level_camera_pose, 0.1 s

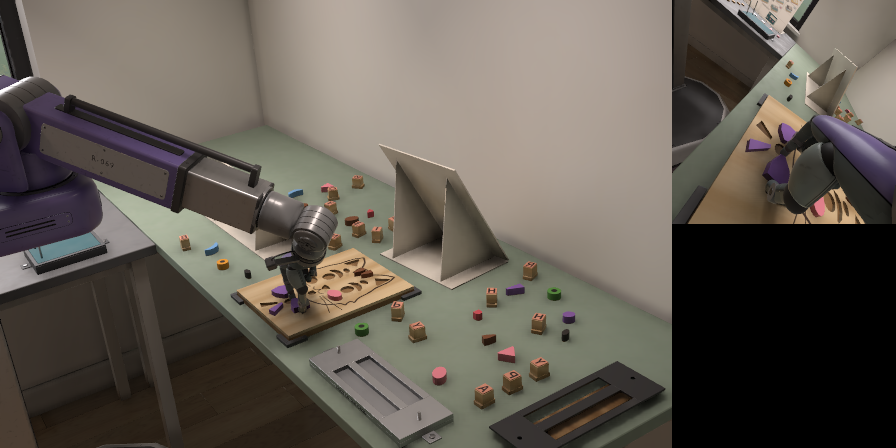R -159 850 1498, -1 100 1, -40 -2 92, 18, tips 15 20 122, 15 72 123, 7 33 70, -8 28 65, -17 31 56. Base. Camera 883, -4 42 91, 100 9 0
R460712624499600501460498592018t500500500i500500500m500500500r500500500l500500500 B500500500

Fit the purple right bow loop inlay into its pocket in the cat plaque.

R460709625499600501460498592026t500494500i500506500m500501503r500500503l500500502
